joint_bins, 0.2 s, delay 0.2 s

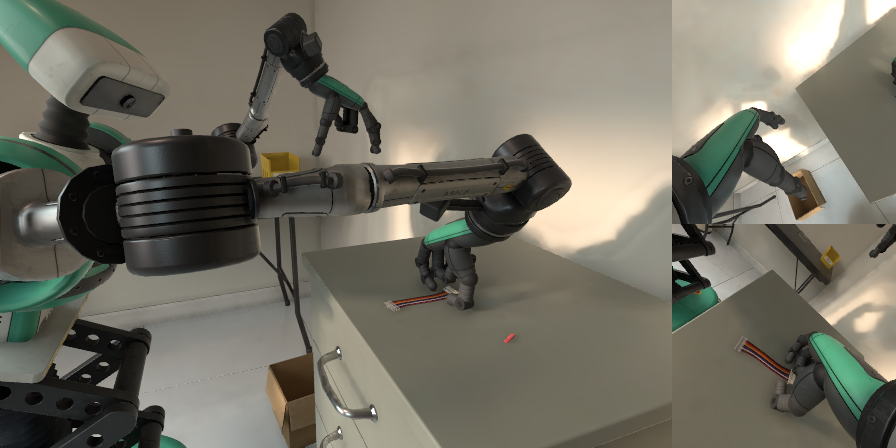R joints -51 132 67 59 142 -86 -87, 624 -301 -5, 0 1 -100, -5 100 1, 17, tips 17 24 106, 17 69 107, 7 44 74, -10 40 66, -22 39 59. L joints 111 7 -49 85 47 -115 54, 589 -14 176, 0 0 -100, -100 0 0, 96, tips 15 12 123, 24 -105 124, 6 -106 125, -10 -40 66, -21 -39 60. Torso joints 92. Camera 327 -725 263, 30 91 -30, 95 -32 -2

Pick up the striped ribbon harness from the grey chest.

128 128 128 128 128 128 128 28 128 128 128 128 128 127 128 128 128 128 128 128 128 128 128 128 128 128 128 128 128 128 255 128 128 128 128 128 128 128 128 128 128 128 128 128 128 128 128
